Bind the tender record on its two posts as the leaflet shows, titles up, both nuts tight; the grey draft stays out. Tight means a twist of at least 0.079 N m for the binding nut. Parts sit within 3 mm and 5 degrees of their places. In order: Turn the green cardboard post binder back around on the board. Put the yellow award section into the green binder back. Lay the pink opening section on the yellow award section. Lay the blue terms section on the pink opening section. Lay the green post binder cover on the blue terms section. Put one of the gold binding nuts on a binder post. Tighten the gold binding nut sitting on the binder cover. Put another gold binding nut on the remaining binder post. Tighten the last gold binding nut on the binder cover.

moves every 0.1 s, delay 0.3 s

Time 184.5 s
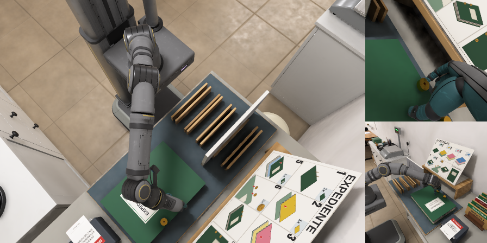C572 R493736252500600500590500456032t513510604i513574606m505537562e471678338

R503499521i501494500
R513499519i502496500
R518500513
R519500504i501502501
R517501496i501504501
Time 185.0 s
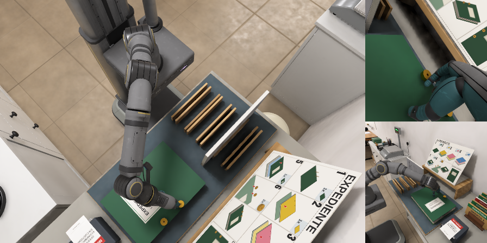C572 R489736255500600500589500455028t513510604i511566605m505537562e472673341

R512500487i501505501
R507500482i500506500
R506500482i499506500
R506500485i499505500
Ri498501500
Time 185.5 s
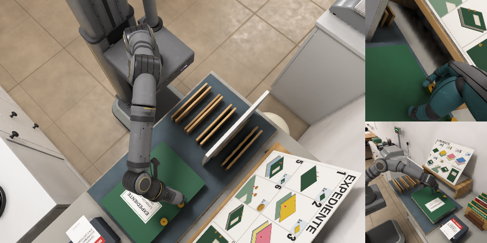C572 R495736257500600500590500456027t513510604i514564605m505537562e475672342

R504500496
Ri499498500
hold
Ri500498500
hold
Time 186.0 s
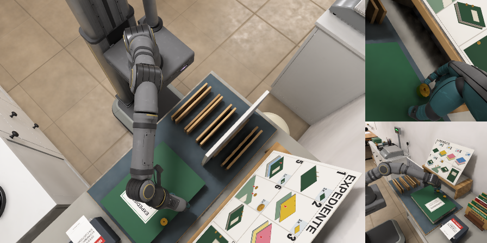C572 R498736253500600500590500456031t513510604i513571605m505537562e474677339

R499499500
R491499498
R482499496
R477499496
R477500500
R481500507
R487500513i501496500
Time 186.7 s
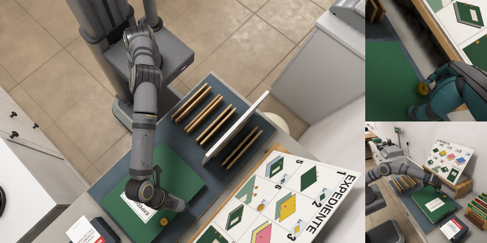C572 R495736252500600500590500456030t513510604i513570605m505537562e473678338

R494499516i501495500
R500499516
R508499520
R514500522i501500500
R523500515
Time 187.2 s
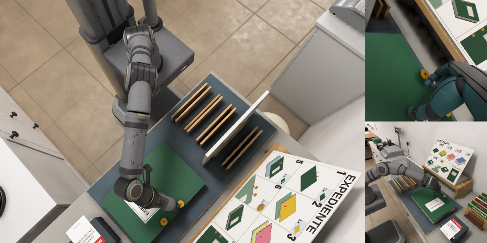C572 R489736254500600500590500456029t513510604i512567605m505537562e471674340

R528500502i500502500
R519500486i500502500
R506500475
R492500469
R485500470
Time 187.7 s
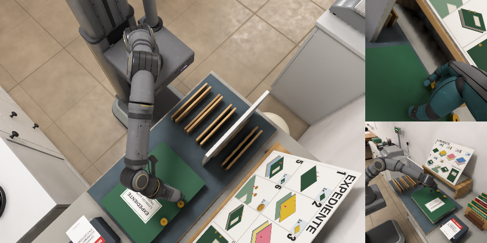C572 R494736260500600500590500456029t513510604i513567605m505537562e474669344

R475500481
R470500496i499497500
R480499513
R494499525
R508500531e514465524
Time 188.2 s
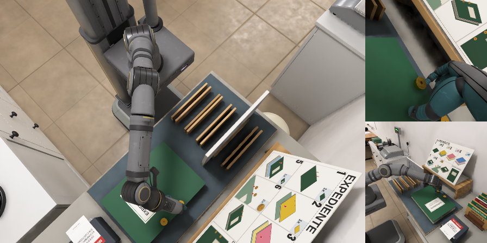C572 R492736250500600500590500456030t513510604i513569605m505537562e470680336

R516500531
R525500520
R529500504i501503500
R519500487i500502500
R505500475i500501500
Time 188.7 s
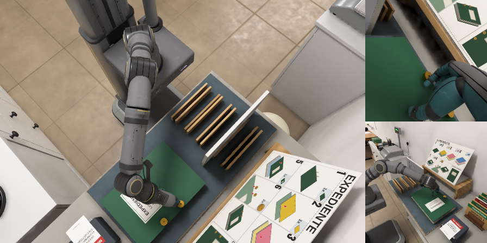C572 R490736257500600500590499456028t513510604i512566605m505537562e472671342

R492500469
R485500470
R476500482i499497500
R471500497
R480499513
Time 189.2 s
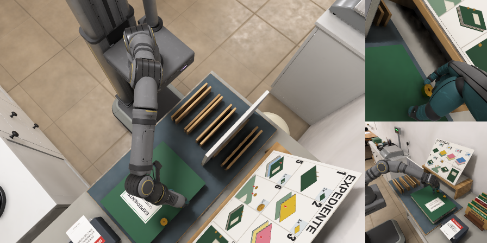C572 R496736253500600500590500456031t513510604i514572605m505537562e473678338

R494499524
R508499531
R516500531
R525500520i501502500
R529500504
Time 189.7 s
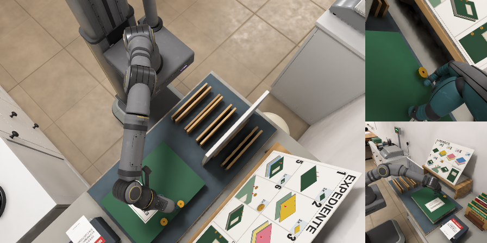C572 R489736254500600500590500456029t513510604i512568605m505537562e471673340

R520500487i500501500
R506500476
R496500471
R494500473
R499500485
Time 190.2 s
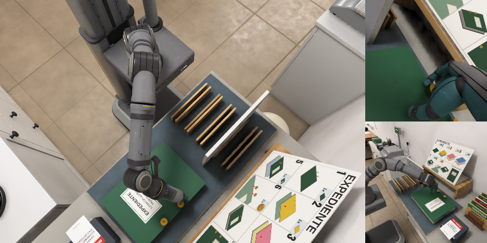C572 R496736259500600500590500456030t513510604i513569605m505537562e474670343

R506500498i500497500
R509500506i500499500
hold
hold
R501500501
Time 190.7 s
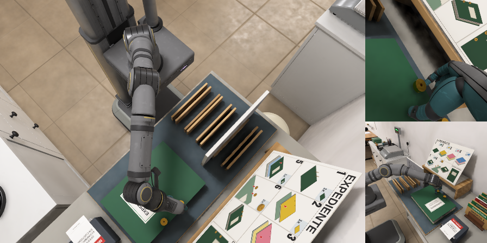C572 R496736251500600500590500456030t513510604i513569605m505537562e473679337

hold
hold
R502499499t500505500i500495500
R504500498
R505500497t500505500i500495500
R505500497t500504500i500495500
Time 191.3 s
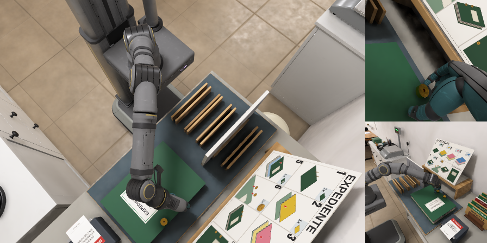C572 R498736252500600500590500456029t513510604i513568605m505537562e474677338

R504500498t500504500i500495500
Rt500504500i500495500
Rt500504500i500495500
Rt500504500i500495500
Rt500504500i500495500
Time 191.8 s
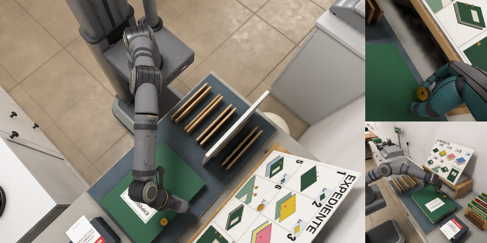C572 R499736251500600500590500456017t513518604i513560605m505537562e474679338

Rt500504500i500498500
Rt500504500i500500499
Rt499500500i500497499
Rt500510497i501486496m500500499
Rt502521493i504476492m500500497
Rt503528488i506471487
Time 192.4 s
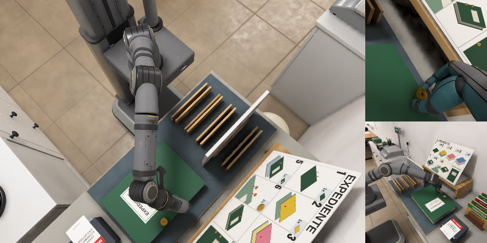C572 R499736251500600500590500456011t513523605i513557605m505537562e474679338

Rm500500497
Rm500500497
R500499499500500501500t506526489
R499499499m500500497
hold
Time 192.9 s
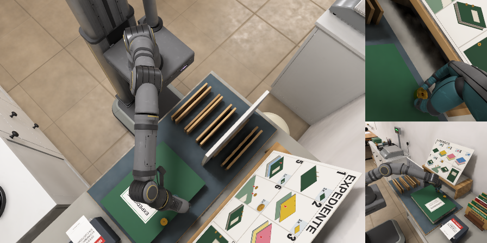C572 R500736252500600500590500456007t511525604i513553605m505537559e474679338

hold
R500500500500512500500m500500498
R499500500500523500500
R499499500500534500500e521474522
R500499500500538500500m500501499
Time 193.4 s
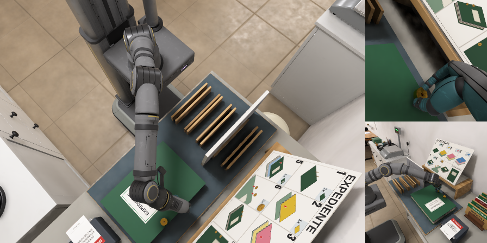C572 R500736251499600500589501455008t513525604i513553605m505537555e475678338

R500499500500540500500
R499499500500538500500
R499499500499529500500
hold
hold
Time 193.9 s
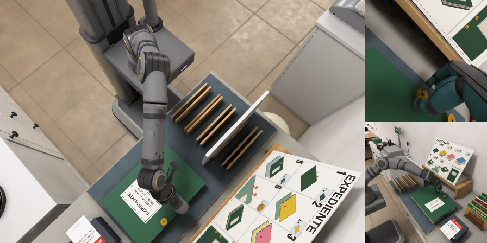C572 R500736251500600501560501420008t511525604i513553605m505538553e482670346

R499499500500503500500
Rt508527488
hold
hold
R499499500500508500500
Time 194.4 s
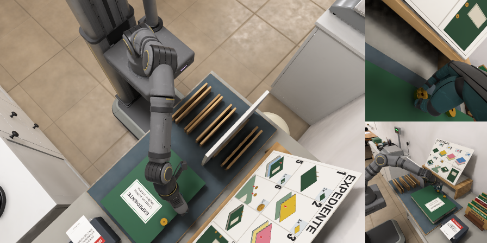C572 R500736251500600500547500412008t510525604i513553605m505538553e485668349

R499499500500516500500
R500499500500523500500
R500499500500527500500
R500499500500528500500
R500499500500527500500
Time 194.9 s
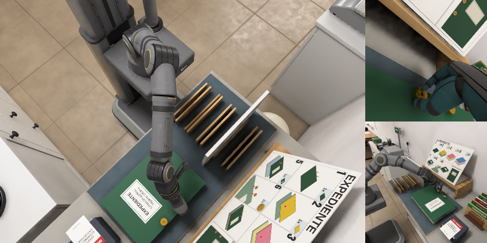C572 R500736251500600500539500408008t511525604i513553605m505538553e486668349

R500499500500520500500
Rt510527488i505474488
hold
hold
hold
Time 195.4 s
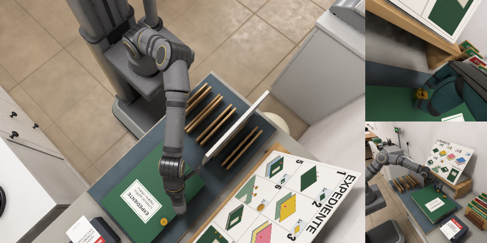C572 R500736251501600500509500400008t509525604i513553605m505538553e495670353

hold
R499500500500510500500t512527488
R499500500500520500500
R500499500500528500500
R500499500500530501500
R500499500500524501500
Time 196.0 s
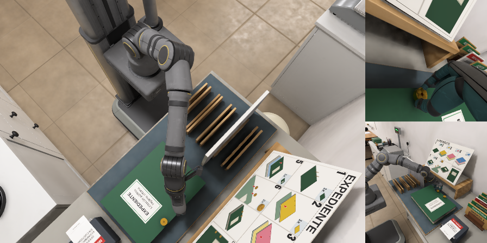C572 R500736251501600500502500400008t510525604i514553605m505538553e496671353

Rt513528488
hold
hold
hold
Rt515528487
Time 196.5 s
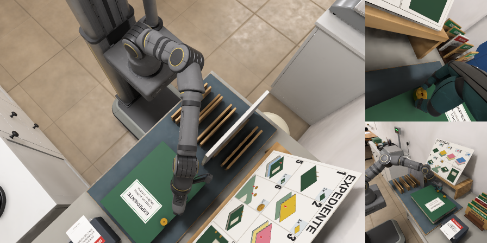C572 R499736251500600500473500404008t509525604i514553605m505538553e504678355

R500500500500500500500
hold
hold
hold
hold
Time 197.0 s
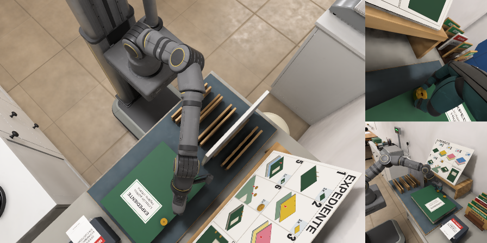C572 R499736251500600500472500404008t510525604i514553605m505538553e504679355

R500499500500500500500t509516495i501485495
R500499500500499500500t501502500i500499500
R500500500500498500500t500499500i500501500
R499500500500498500500t500499500i500501500
Rt501498500i500501500
R499498500500501500500t501498500i500502500
R500496500500502500500t502492500i500508500m500499503
R500491500500503500500t502488500i499515500m500499506
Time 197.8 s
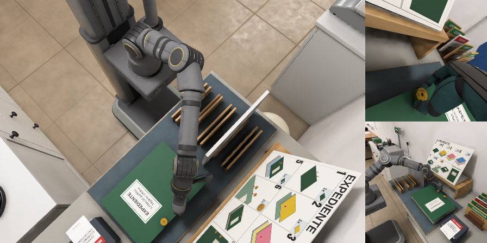C572 R500736251500600500475500403011t509522604i514555606m505538553e504678355

R498483502t502485500i499517500m500499506
R494473505t501487500i499513500m500500505
R488461512t501492500m500500504
R482452518
R477448523
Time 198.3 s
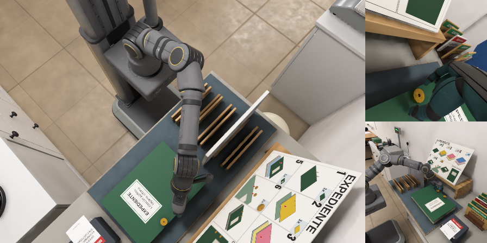C572 R499732252500600500472500404035t512507604i513573606m505537560e504677356

R475449525
R478459522
R483470517
R489482510
hold
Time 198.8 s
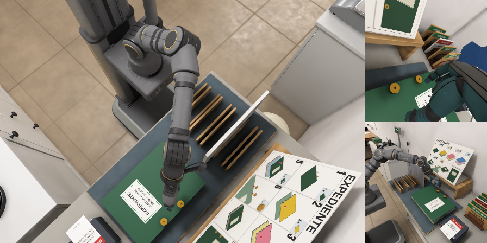C572 R492716258500600500472500404041t513503604i513576606m505537562e501668362

hold
hold
hold
hold
hold
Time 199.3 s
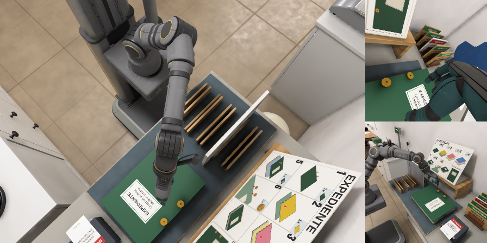C572 R489710262500600500472500404041t513503604i513576606m505537562e498663366

hold
hold
hold
hold
hold
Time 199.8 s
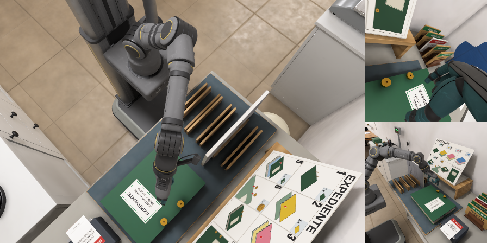C572 R489710262500600500472500404041t513503604i513576606m505537562e498663366

hold
hold
hold
hold
hold
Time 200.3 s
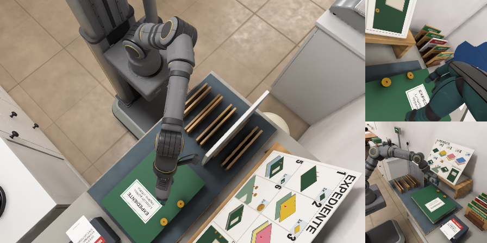C572 R489710262500600500472500404041t513503604i513576606m505537562e498663366

done
